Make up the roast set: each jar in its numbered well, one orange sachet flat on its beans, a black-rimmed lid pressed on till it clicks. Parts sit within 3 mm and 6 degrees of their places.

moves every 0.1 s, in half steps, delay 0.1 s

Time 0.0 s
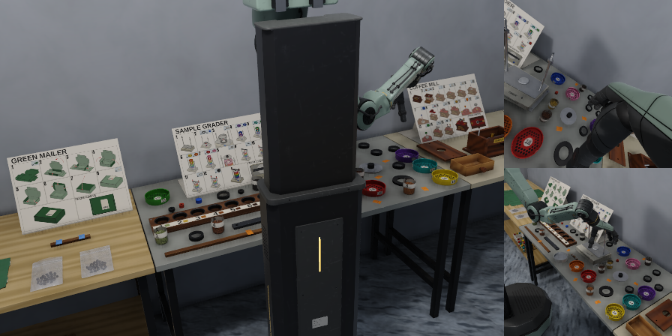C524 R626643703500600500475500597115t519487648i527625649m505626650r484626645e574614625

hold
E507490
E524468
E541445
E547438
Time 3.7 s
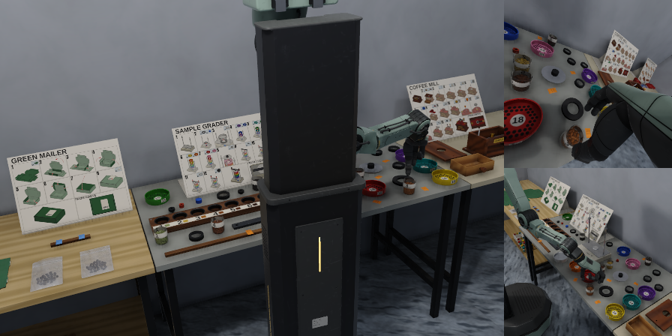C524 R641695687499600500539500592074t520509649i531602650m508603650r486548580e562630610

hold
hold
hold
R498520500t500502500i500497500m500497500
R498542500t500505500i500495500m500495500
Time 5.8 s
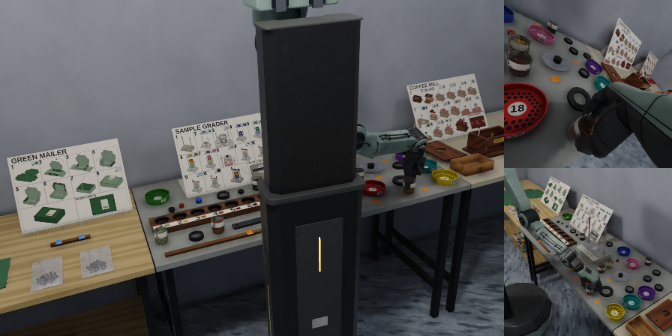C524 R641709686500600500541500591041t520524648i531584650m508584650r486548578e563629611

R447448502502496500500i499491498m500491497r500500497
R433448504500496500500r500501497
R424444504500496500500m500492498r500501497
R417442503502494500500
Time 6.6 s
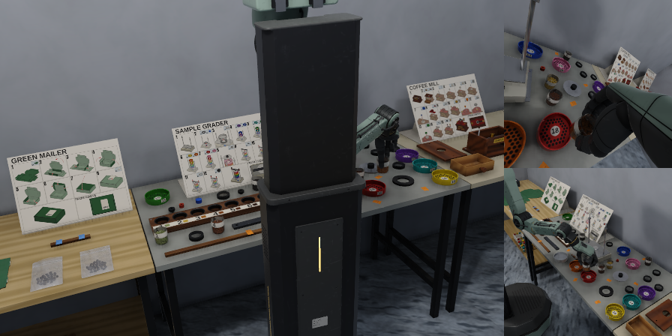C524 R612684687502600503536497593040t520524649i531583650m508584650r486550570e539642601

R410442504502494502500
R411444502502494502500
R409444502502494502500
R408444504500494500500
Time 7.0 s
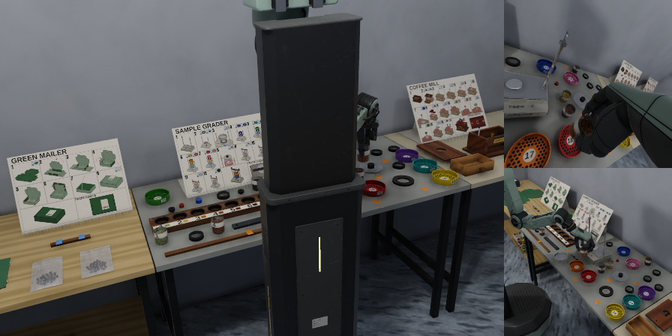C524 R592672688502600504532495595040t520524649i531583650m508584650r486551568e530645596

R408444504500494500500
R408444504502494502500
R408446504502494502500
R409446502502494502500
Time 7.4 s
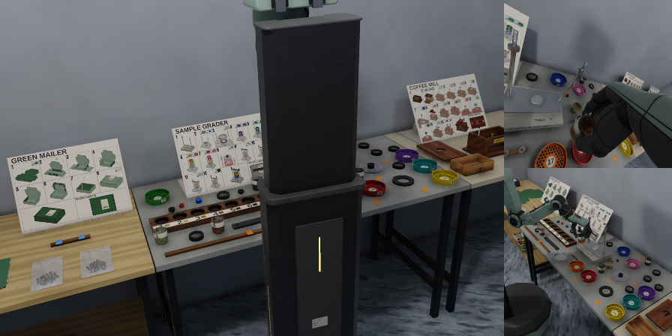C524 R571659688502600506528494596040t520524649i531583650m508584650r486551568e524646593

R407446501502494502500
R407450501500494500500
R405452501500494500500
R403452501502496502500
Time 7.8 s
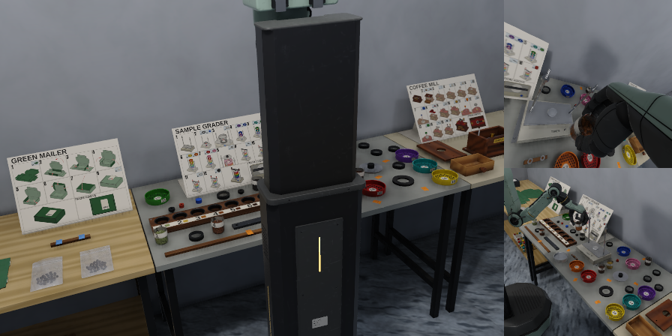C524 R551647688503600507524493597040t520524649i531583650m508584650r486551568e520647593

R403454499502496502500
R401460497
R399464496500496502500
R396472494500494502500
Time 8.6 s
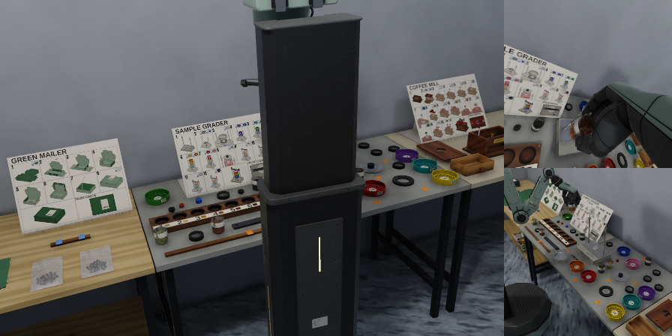C524 R506633685502600509518491598040t520524649i531583650m508584650r486551568e512646597

R411546474496492501500
R420560471496492501500
R426568470497492504500
R430572471497492504500
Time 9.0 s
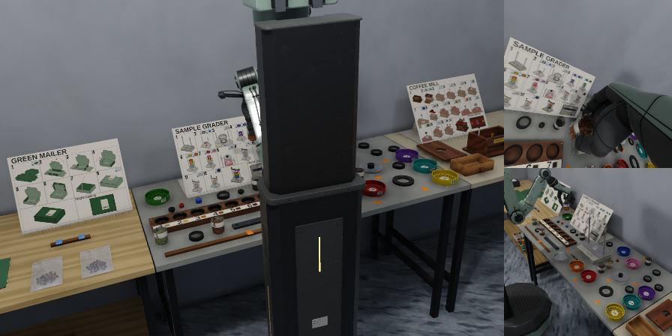C524 R486643679502600507513493599040t520524649i531583650m508584650r486551568e510647588

R431574473496492501500
R431576475496490501500
R431578477497490504500
R431576477497492504500
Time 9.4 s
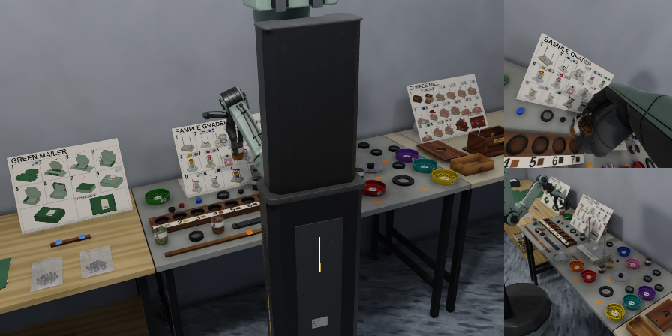C524 R471659673502600504507496600040t520524649i531583650m508584650r486551568e514648579

R431576477498492502500
R428576479498490502500
R426574480498490502500
R426574480498492502500
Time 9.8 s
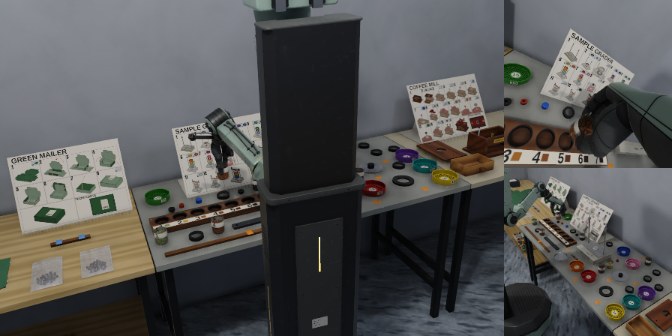C524 R455676668501600502500498600040t520524649i531583650m508584650r486551568e515648578

R424572482497492504500
R428568483497492504500
R436560484498492502500
R447548488498494502500
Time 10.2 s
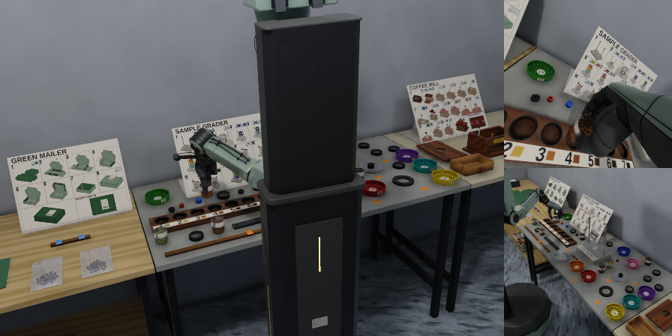C524 R438692663501600501494499600040t520524649i531583650m508584650r486551568e512648581

R460534494500496502500
R476518498500496502500
R492506499
Rt500513498i499493499m500493498r500501500
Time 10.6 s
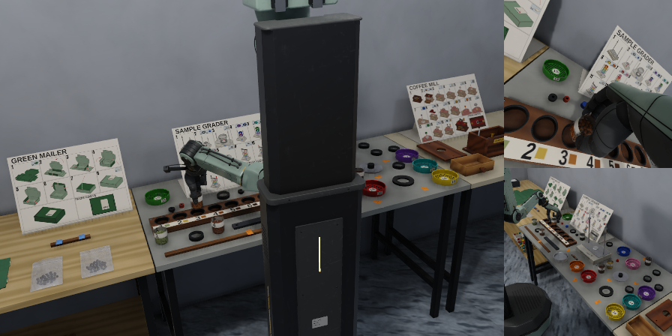C524 R429700661501600500490500600040t520524649i531583650m508584650r486551568e508647583

Rt500511498i500495499m500494498
R500500500
R500508498
R501524496
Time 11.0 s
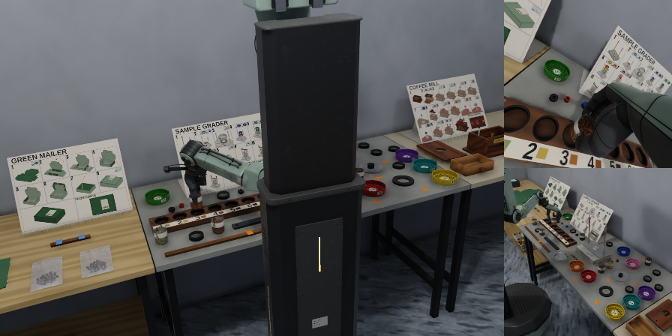C524 R429700661500600500490500600041t520524649i531583650m508584650r486552568e508647583

R501530496
R500526498
R500522498t501512498i499494499
R500518500t501512498
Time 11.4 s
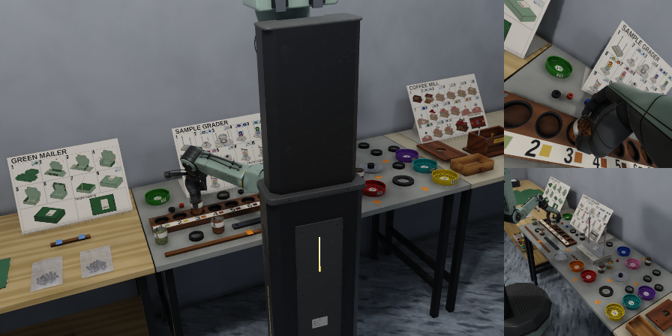C524 R429706661500600500490500600040t520524648i531583650m508584649r486552568e508647583

R500512500
R500508500t501513498
hold
Rm500493499
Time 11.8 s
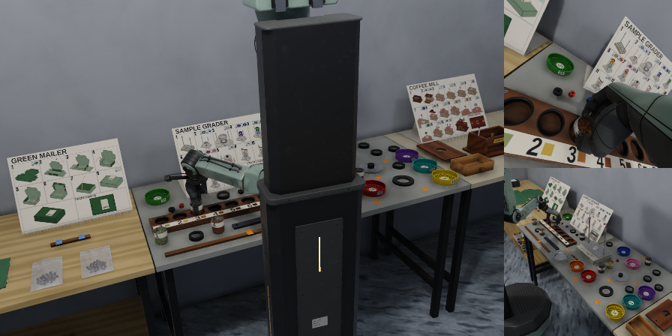C524 R429709661500600500490500600040t520524648i531583650m508584649r486552568e508647583

Rt501514498i499493499
Rm500493498
hold
Rt501507499i499497499m500496499
Rt500500499i500501500m500500501
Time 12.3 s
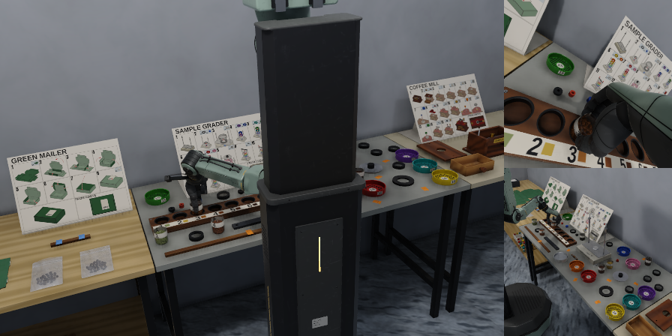C524 R429709661500600500490500600040t520524649i531583650m508584650r486552568e508647583

Rt500499500m500501500
Ri500501500m500501500
Ri500501500m500501499
Rt500499500i500502500m500502500
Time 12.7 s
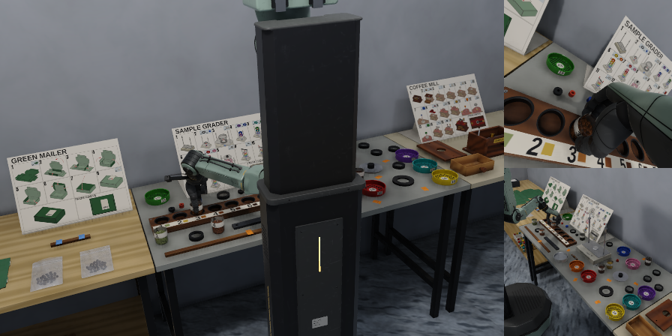C524 R429709661500600500490500600043t519522649i532585650m508585651r486552568e508647583

Rt500496500i500505500m500506500r500500501
Rt500492500i500509500m500509500r500498505
Rt500491500i499511500m500511500r500497508
Rt500490500i499511500m500511500r500497508
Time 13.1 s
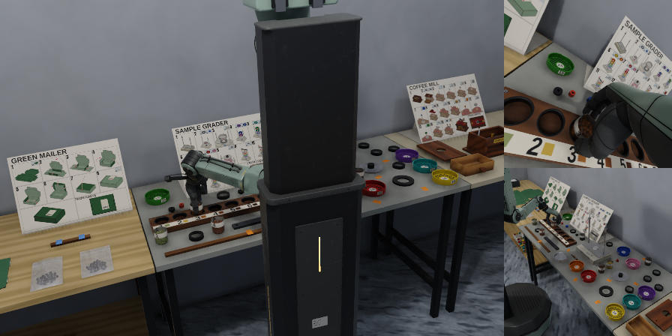C524 R429709660500600500490500600057t519517649i532592650m508593650r486550571e508647583

Rt500493500i499509500m500508500r500499506
Rr500500504
Rt500499500
Rt500501500
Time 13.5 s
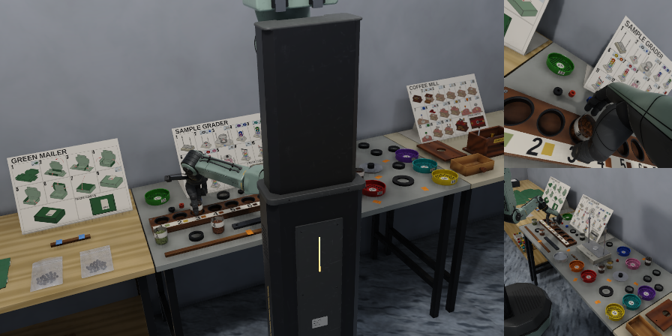C524 R429709661500600500490500600075t519509649i530603650m508602650r486548579e508647583

R500488500
R500466500
R512454504500502500500
R533456509500506500500
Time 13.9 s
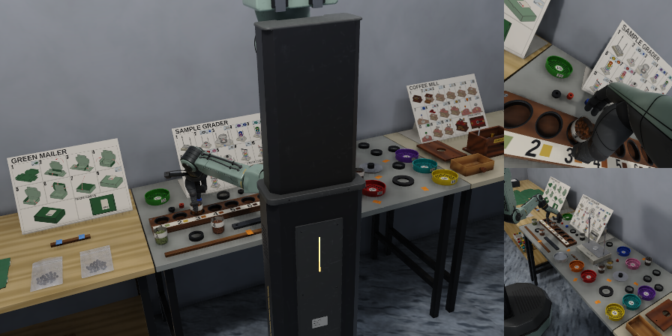C524 R430703661500600500491500600074t519510649i530603650m508603650r486548579e509648583

R556462517498508500500
R577464524498508500500
R591466527500510500500
R597472527500510498500
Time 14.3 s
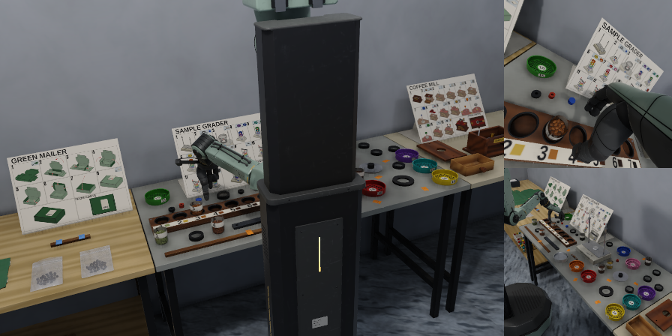C524 R443696665499600499496501600074t519510649i530603650m508603650r486548579e513648580

R599476528500510498500
R599478528500510498500
R599480528502508498500
R601486526502508498500
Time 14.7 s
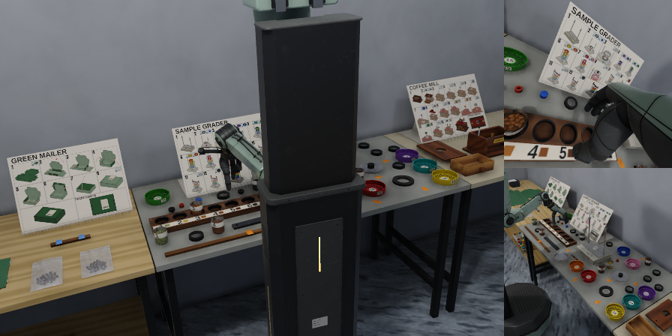C524 R466690671499600499504501600074t519510649i530603650m508603650r486548579e519647573

R601490524500510498500
R601492524500510498500
R601494524502510498500
R603500524502510498500
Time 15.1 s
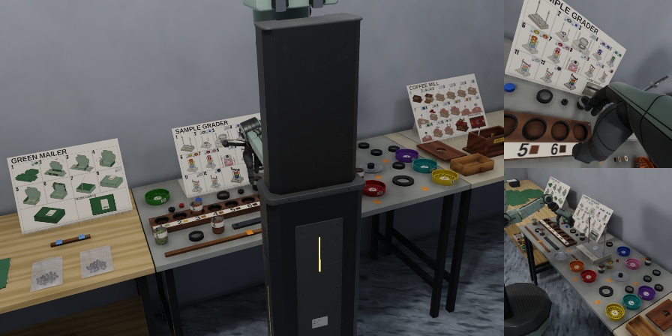C524 R488688676499600499510501599074t519510649i530603650m508603650r486548579e519647567

R603502524503510496500
R603504524503510496500
R603506526502510498500
R603508528502510498500
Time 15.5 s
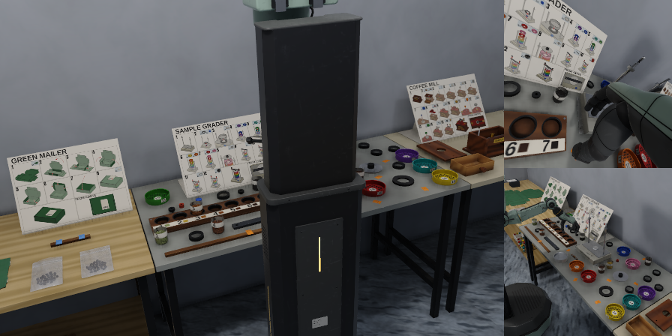C524 R511688682499600501517500598074t519510649i530603650m508603650r486548579e515647566

R601510530503510496500
R600510532501512496500
R600512536500512498500
R599514542502512498500
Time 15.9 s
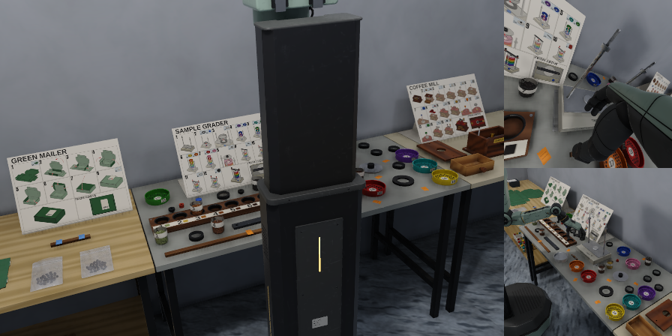C524 R534690688500600501525499597074t519510649i530603650m508603650r486548579e513648573

R596514546503512496500
R593512551501512496500
R588512558500510498500
R583512566502510498500
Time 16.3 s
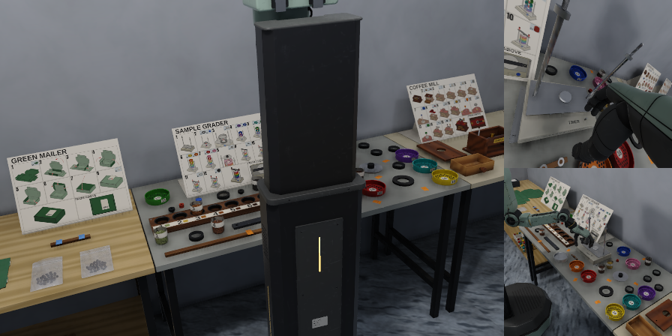C524 R555693699500600502533498594074t519510649i530603650m508603650r486548579e517647586

R580510571500510498500
R575508575500508498500
R570506580500506498500
R568504584500504498500
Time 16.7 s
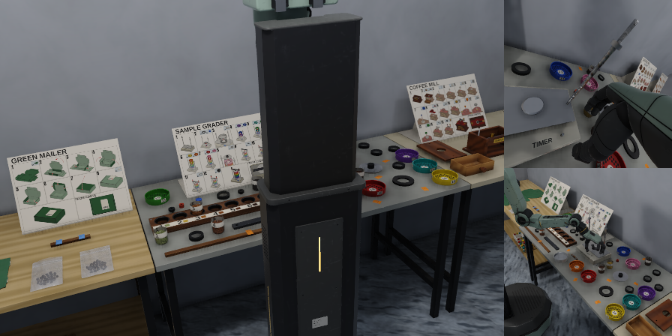C524 R573696714500600502539499592074t519510649i530603650m508603650r486548579e526644604

R564502583500504498500
R555500575498504500500
R541498561
R529498545
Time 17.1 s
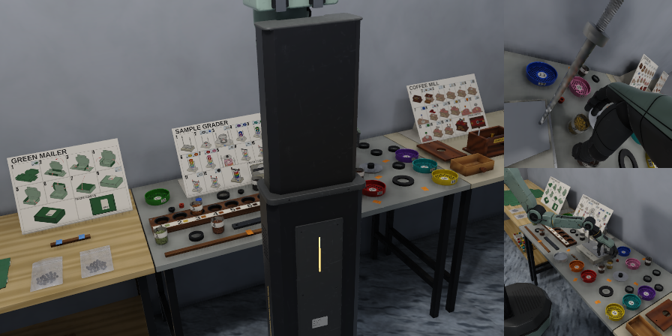C524 R586696731500600499542501591074t519510649i530603650m508603650r486548579e537635624

R516500527
hold
hold
hold
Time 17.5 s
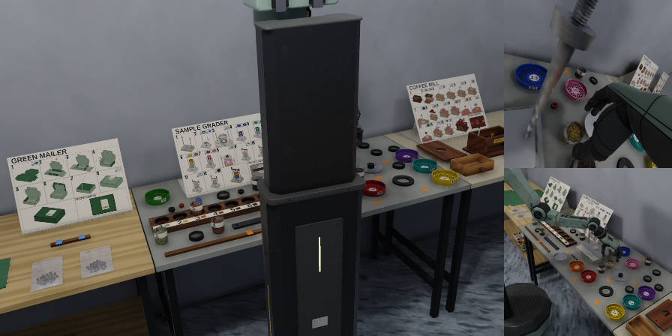C524 R590696735500600500542500591074t519510649i530603650m508603650r486548579e541630630

hold
hold
R499520504t500502500m500498500
R497542504t500505500i500497500m500495500
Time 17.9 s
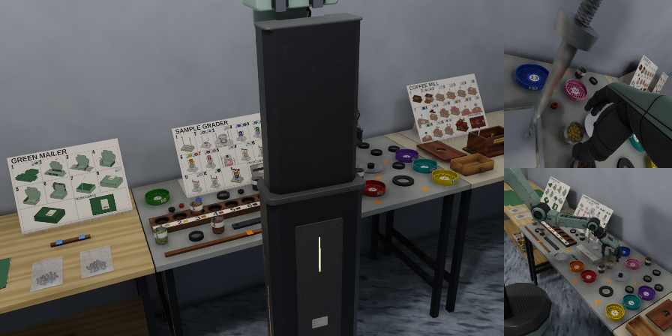C524 R589697736500600500542500591074t519510649i530603650m508603650r486548579e541630630

R497550504
R500544502t500504500i500497500m500495500
R500536500t500504500i500496500m500494500
R500528500t500504500i500496500m500494500
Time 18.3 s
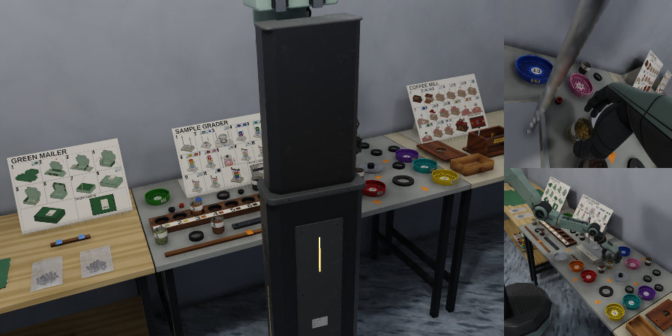C524 R589707736500600500542500591064t519515649i530600650m508597650r486548579e542628633

R500518500t500504500i500496500m500494500
R500512500t500504500i500495500m500494500
Rt500504500i500495500m500494500
Rt500504500i500495500m500494500
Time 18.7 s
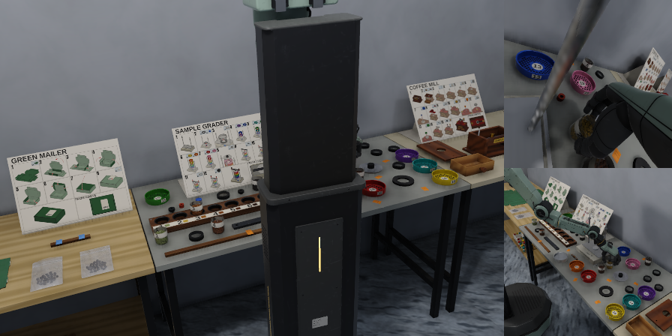C524 R589711736500600500542500591052t520520649i530594650m508588650r486548579e543626635

Rt500504500i500494500m500494500
Rt500504500i500494500m500494500
Rt500499500i500494500m500499499
Ri500494500
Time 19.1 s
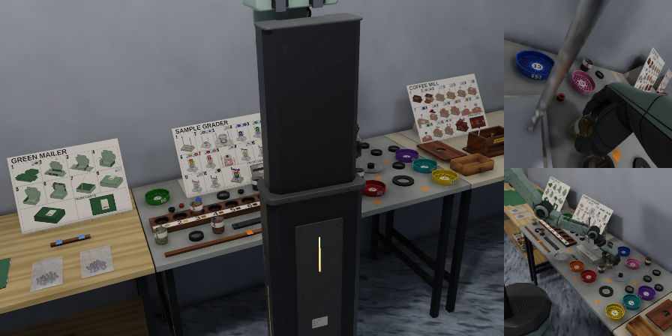C524 R589711736500600500542500591044t520522649i530586650m508584651r486548579e543626634

R498496500i500493500
R497478495i500493500
R493458491t500503500i500498500
R485450479t500510499i500497499m500497499r500500499
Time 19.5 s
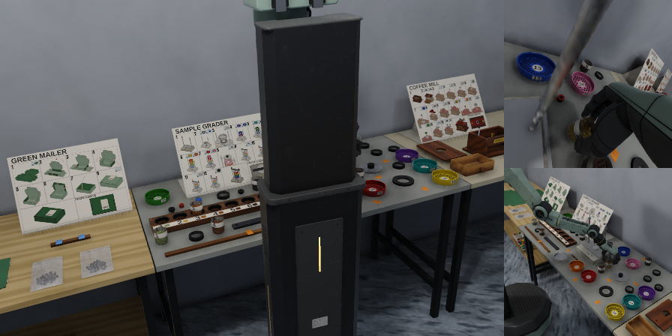C524 R589708736500600500542500591043t519519649i531580651m508584650r486548579e542628633

R475454466t501516498i499495498m500494499r500500496
R468458459500498500500t501518497i499492497m500493498
R461460451500496500500i499491497m500493498r500500496
R454460446500496500500t501517497i499490498m500491498r500500497
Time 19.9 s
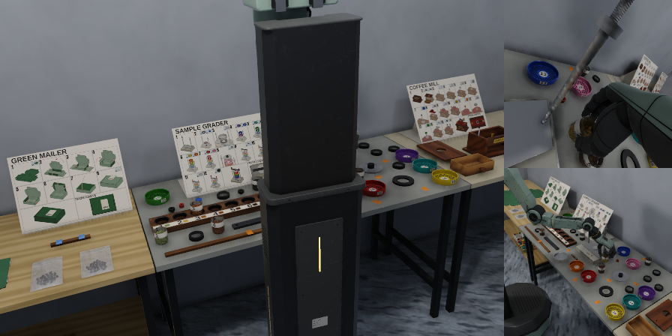C524 R582696726501600501541499591040t519523649i531581650m508583650r486548575e534637619

R447458439500496500500r500501497
R438458433500494500500t502517497r500501497
R432460431500492502500
R428462430500492502500r500501497
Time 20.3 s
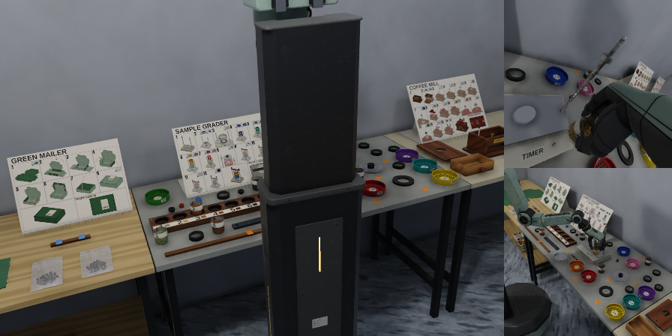C524 R571688714502600502538497593040t520522649i531580650m508583650r486549572e528643608

R423464433500494500500
R419468437500494500500t501518497r500501497
R414472440500492502500
R412476444500492502500
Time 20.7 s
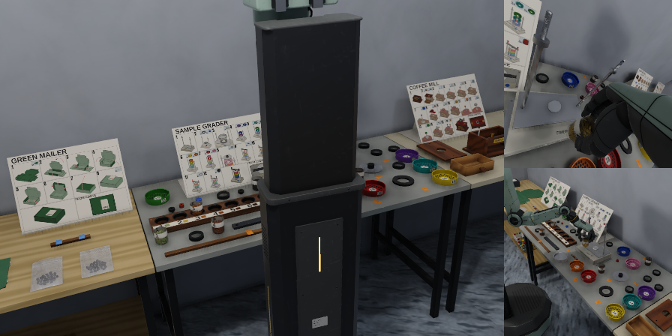C524 R551679698502600504532495595040t520522649i531580650m508582650r486551568e517647587

R409480447500492502500
R404484452500490502500
R402486456498490502500
R401490460498492502500
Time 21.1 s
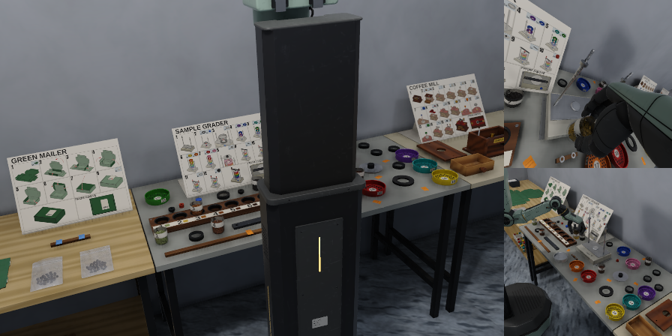C524 R533676688502600505527495596040t520522649i531580650m508582650r486551568e513648576

R398492464500492502500
R396496465500490502500
R398500468498490502500
R399502472498492502500
